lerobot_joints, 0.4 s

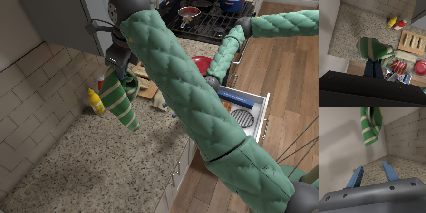R joints 60 42 -77 112 -20 -29 86, 847 -5 715, 79 61 -2, 62 -79 0, 56. L joints 90 23 -62 76 71 -100 28, 974 71 975, 32 -11 -94, -33 -94 0, 4. Torso joints 866. Base. Camera 796 518 1366, 11 -64 -76, -99 -7 -8
{"right_j1.pos": 60.3, "right_j2.pos": 42.1, "right_j3.pos": -77.2, "right_j4.pos": 111.8, "right_j5.pos": -20.1, "right_j6.pos": -29.2, "right_j7.pos": 86.5, "right_grip.pos": 51, "left_j1.pos": 90.1, "left_j2.pos": 22.7, "left_j3.pos": -61.9, "left_j4.pos": 75.8, "left_j5.pos": 71.5, "left_j6.pos": -99.6, "left_j7.pos": 28.2, "left_grip.pos": 3, "t1.pos": 866.3, "forward.pos": 0.0, "left.pos": 0.0, "turn_left.pos": 0.0}

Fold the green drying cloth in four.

{"right_j1.pos": 62.9, "right_j2.pos": 37.6, "right_j3.pos": -77.4, "right_j4.pos": 105.6, "right_j5.pos": -19.0, "right_j6.pos": -25.3, "right_j7.pos": 86.8, "right_grip.pos": 51, "left_j1.pos": 90.1, "left_j2.pos": 22.8, "left_j3.pos": -61.8, "left_j4.pos": 76.1, "left_j5.pos": 71.5, "left_j6.pos": -99.6, "left_j7.pos": 28.2, "left_grip.pos": 1, "t1.pos": 866.8, "forward.pos": 0.1, "left.pos": 0.0, "turn_left.pos": 0.0}
